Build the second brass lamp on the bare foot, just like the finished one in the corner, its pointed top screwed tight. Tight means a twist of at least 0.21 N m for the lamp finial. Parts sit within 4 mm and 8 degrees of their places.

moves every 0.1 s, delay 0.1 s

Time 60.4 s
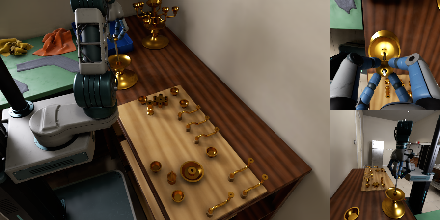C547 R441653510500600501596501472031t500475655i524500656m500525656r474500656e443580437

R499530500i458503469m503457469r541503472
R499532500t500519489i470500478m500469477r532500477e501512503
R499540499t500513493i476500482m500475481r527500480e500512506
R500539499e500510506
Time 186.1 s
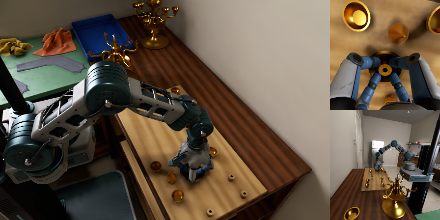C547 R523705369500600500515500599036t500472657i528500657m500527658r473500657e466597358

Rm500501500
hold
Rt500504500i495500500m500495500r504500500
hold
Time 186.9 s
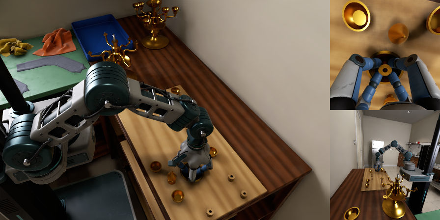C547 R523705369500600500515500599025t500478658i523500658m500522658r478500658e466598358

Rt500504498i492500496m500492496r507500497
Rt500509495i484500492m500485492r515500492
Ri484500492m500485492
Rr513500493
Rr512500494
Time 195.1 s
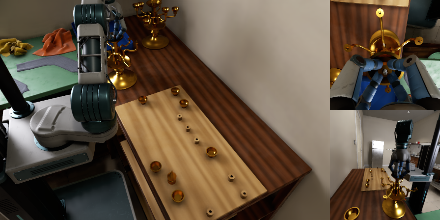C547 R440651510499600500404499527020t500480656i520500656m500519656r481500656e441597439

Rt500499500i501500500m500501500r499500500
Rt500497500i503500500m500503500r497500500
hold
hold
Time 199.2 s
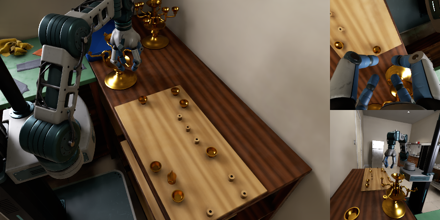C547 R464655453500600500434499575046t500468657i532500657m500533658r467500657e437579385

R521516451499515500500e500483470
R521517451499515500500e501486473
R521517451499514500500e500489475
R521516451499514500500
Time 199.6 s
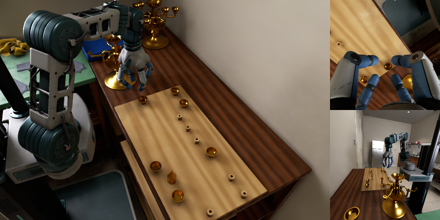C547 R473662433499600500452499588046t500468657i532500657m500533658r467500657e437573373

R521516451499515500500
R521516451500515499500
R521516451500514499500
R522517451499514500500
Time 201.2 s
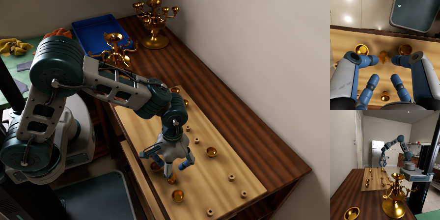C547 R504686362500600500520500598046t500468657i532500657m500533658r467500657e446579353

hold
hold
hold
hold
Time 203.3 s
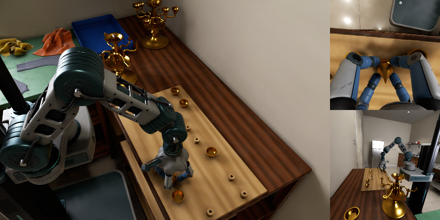C547 R504702361500600500524500597036t500472657i528500657m500527658r473500657e454586354

Rt500504500i496500500m500495500r505500500
Rt500504500i496500500m500497500r505500500
Rt500504500i496500500m500500499r501500500
Rt500501500i499500500m500497499r502500499
Rt500511494i482500491m500479490r519500490
Rt500522487i466500479m500462477r536500478
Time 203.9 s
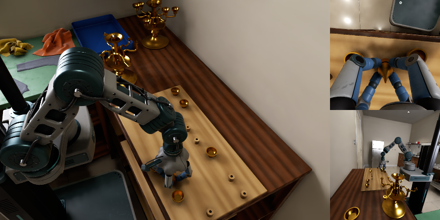C547 R504702361500600500524500597029t500477658i525500658m500525658r476500658e454586354

Rt500529481i457500468m500454466r544500467
R500497500t500524486i464500476m500461473r537500475
R500492500t500519489i470500481m500466479r532500480
R497487506500497500500t500519490
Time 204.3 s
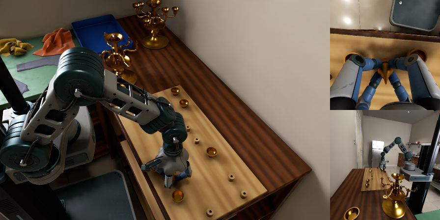C547 R504702361500600500524500597025t500479656i523500656m500522657r479500657e454585354

R492485517500492500500
R487482530500485500500t500521489i468500480m500464477r534500479
R483479540500480500500t500523486i464500475m500461472r537500474
R481477546500476500500t500526484i460500471m500457468r541500470
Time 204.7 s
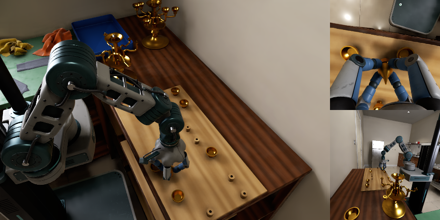C547 R500695370500600500509500600025t500478656i523500656m500523657r478500657e448580358

R479478548500475500500t500527483i459500469m500456466r542500468
R479478549500475500500e483492514
R479478549500475501500e485494513
R478477549500475501500
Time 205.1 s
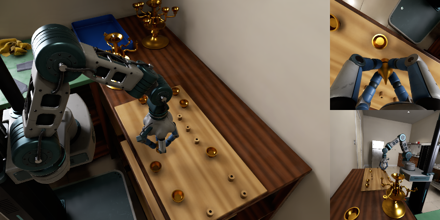C547 R492686391501600500473501596024t500479656i522500656m500522657r479500657e441576364

R479478549501474500500
R479478549501474500500
R478478549500475501500
R479478549500475501500
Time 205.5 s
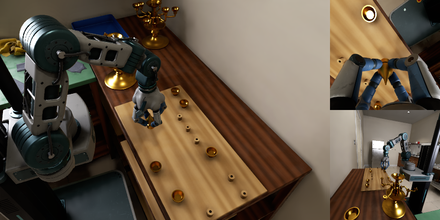C547 R481675414500600500435500576024t500479656i522500656m500522657r479500657e438573369

R479478549500475500500
R479478549500475500500e503502518
R479478549500475500500e504504520
R479478549500475500500e506503523
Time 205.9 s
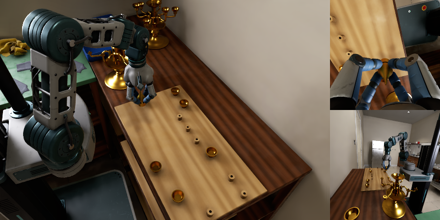C547 R473667433501600500414501551024t500479656i522500656m500522657r479500657e440574377

R479478549501475501500e508503525
R479479549500475501500
R479479548500475500500
R478478549501474500500
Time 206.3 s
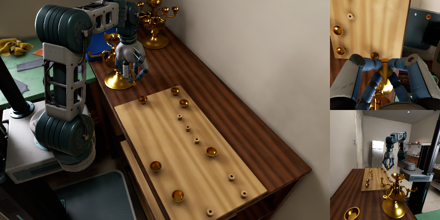C547 R463657456500600499401500512024t500479656i522500656m500522657r479500657e443575389

R478478549501474500500
R479478549500475500500
R479478549500475500500
R479478549500475500500
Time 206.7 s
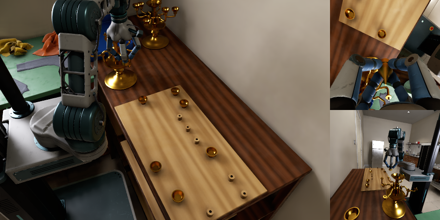C547 R455649474500600500402500479024t500479656i522500656m500522657r479500657e446578406

R478478549501475500500e499513546
R479479549501475500500
R480480547500476500500t500526484i459501469r543501467
R481483543500479500500
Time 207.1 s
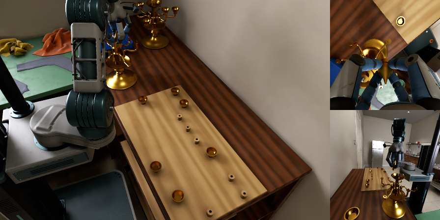C547 R446639495500600500417500444024t500479656i522500656m500522657r479500657e446583426

R483486537501485500500e485481535
R488492525501492500500e486477523
R493501513e493489511
R499506503e498499503
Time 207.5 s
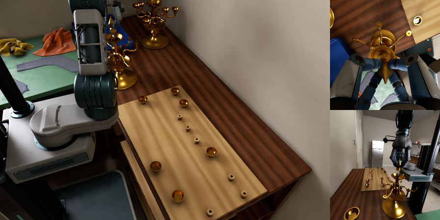C547 R440635509500600499429500429024t500479656i522500656m500522657r479500657e442579438

R501503499
hold
hold
hold
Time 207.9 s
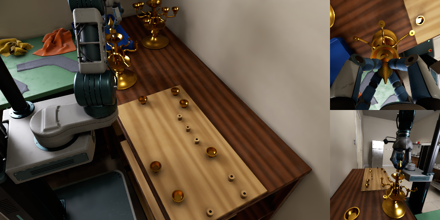C547 R440636509500600500429500430024t500479656i522500656m500522657r479500657e441580438

R500499499
Ri459501469m499456466r543501467
R500500500i459501469m499456466r543501467
R500501500i459501469m499456466r543501467
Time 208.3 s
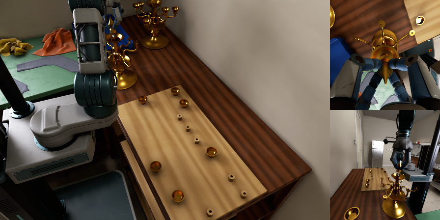C547 R440636509500600500429500430024t500479656i522500656m500522657r479500657e442580438

Ri459501469m499456466r543501467
R500502499i459501469m499456466r543501467
R500502500i459501469m499456466r543501467
R500502500499500501500i459501469m499456466r543501467e503516503
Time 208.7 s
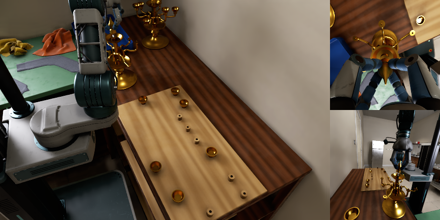C547 R440638509500600500429500430024t500479656i522500656m500522657r479500657e442581438

R500501500i459501469m499456466r543501467e503518505
R501502499i459501469m499456466r543501467
R500502500i459501469m499456466r543501467
R499502501500500501500i459501469m499456466r543501467
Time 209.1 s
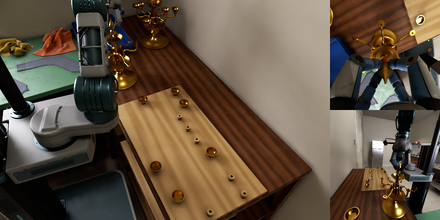C547 R440639509499600499429499430024t500479656i522500656m500522657r479500657e442586439

R500501500500499501500t500526485i459501469m499456466r543501467
R500502499500497500500i459501469m499456466r543501467
R500502500500495500500i459501469m499456466r543501467
R500502500500493500500i459501469m499456466r543501467
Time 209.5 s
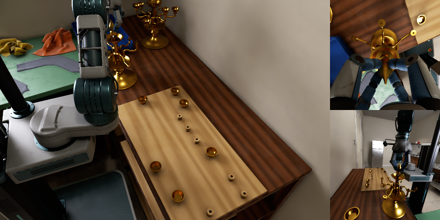C547 R440640509499600499431498428024t500479656i522500656m500522657r479500657e442588439

R500502500500492500500i459501469m499456466r543501467
R500501500500492500500i459501469m499456466r543501467
R500501500500492500500i459502469m499456466r543501467
R500502500500491500500i459502469m499456466r543501467
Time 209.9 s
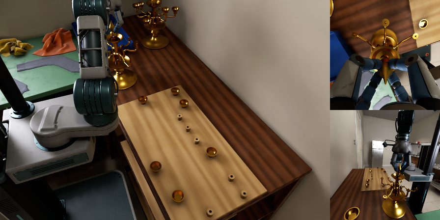C547 R440641510499600499440498420024t500479656i522500656m500522657r479500657e442589440

R500502499500491500500i459502469m499456466r543502467
R500501499500491500500i459502469m499456466r543502467
R500501499500492500500i459502469m499456466r543502467
R500502499500492500500i459502469m499456466r543502467
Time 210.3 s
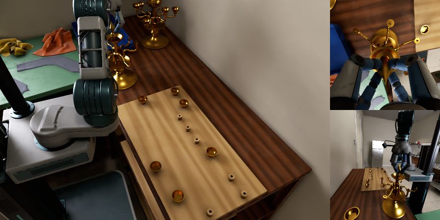C547 R440642510499600499451498413024t500479656i522500656m500522657r479500657e443590440

R500503500500493500500i459502469m499456466r543502467
Ri459502469m499456466r543502467
R500499500500503500500i459502469m499456466r543502467
Ri459502469m499456466r543502467
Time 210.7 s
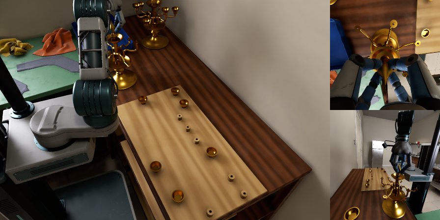C547 R440642510499600499454498411024t500479656i522500656m500522657r479500657e442590440

Ri459502469m499456466r543502467
Ri459502469m499456466r543502467
Ri459502469m499456466r543502467
R500499500500498500500i459502469m499456466r543502467
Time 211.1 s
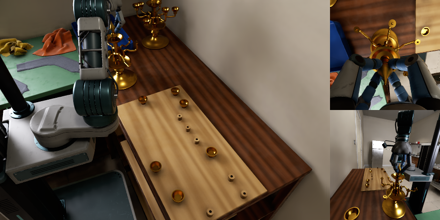C547 R440642510499600499452498412024t500479656i522500656m500522657r479500657e442590440

R500499499500500500500i459502469m499456466r543502467
R500500499i459502469m499456466r543502467
R500500499500510499500i459502469m499456466r543502467
R500500499499530499500i459502469m499456466r543502467
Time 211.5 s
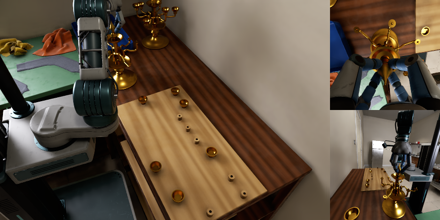C547 R440642509499600499447498415024t500478656i522500656m500522657r479500657e443589439

R500500499499548499500i459502469m499456466r543502467
R500500499499555499500i459502469m499456466r543502467
R499500499499556499500i459502469m499456466r543502467
R499500499499555499500i459502469m499456466r543502467
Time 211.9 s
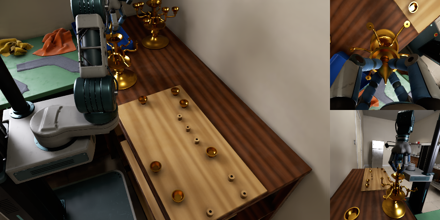C547 R440642510498600499403498474024t500478656i522500656m500522657r479500657e441587440

R499500499499555499500i459502469m499456466r543502467
R499500499499555498500i459502469m499456466r543502467
R499500499499555498500i459502469m499456466r543502467e490495510
R499500499498555499500i459502469m499456466r543502467
